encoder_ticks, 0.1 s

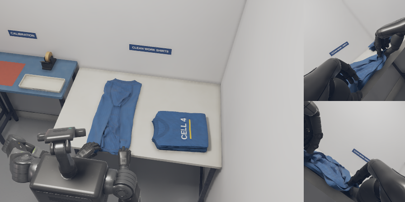R joints -16 20 -29 106 -99 -23 110, 404 -115 826, 78 15 -61, 61 11 79, 0, tips 13 41 123, 23 53 126, 4 56 128, -13 48 122, -28 49 109. L joints 52 40 -115 113 -54 -59 114, 376 35 829, 55 -34 -76, -64 40 -65, 24, tips 15 -27 125, 21 -66 125, 4 -67 125, -13 -67 122, -28 -69 110. Torso joints 350. Base. Camera -537 -375 2444, 65 6 -76, 14 -99 4
1865,2272,1723,3251,916,1790,3300,0,13,41,123,23,53,126,4,56,128,-13,48,122,-28,49,109,2638,2501,742,3329,1434,1375,3346,24,15,-27,125,21,-66,125,4,-67,125,-13,-67,122,-28,-69,110,350,0,0,2048

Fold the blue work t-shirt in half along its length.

1865,2272,1722,3250,915,1789,3301,0,18,69,109,19,34,117,5,42,120,-13,48,122,-28,49,109,2615,2506,736,3363,1426,1304,3325,33,14,-21,125,21,-72,125,4,-73,125,-13,-73,122,-28,-75,109,350,0,0,2048
